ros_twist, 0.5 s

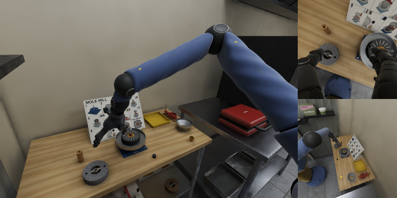R 759 138 182, 39 11 -92, 31 -95 2, 141, tips 0 -82 177, 15 81 178, -15 81 178. Base. Camera 146 287 666, 78 -49 -39, -51 -86 5

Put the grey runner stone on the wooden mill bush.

twist: {linear: {x: -0.082, y: 0.169, z: -0.138}, angular: {x: 0.18, y: -0.49, z: 0.00}}
gripper: {position: 0.143}
thumb: {thumb_x: 0.000, thumb_y: 0.004, thumb_z: 0.001}
index: {index_x: 0.000, index_y: 0.000, index_z: 0.000}
middle: {middle_x: 0.000, middle_y: 0.000, middle_z: 0.000}
cmd_vel: {linear: {x: 0.000, y: 0.000}, angular: {z: 0.000}}
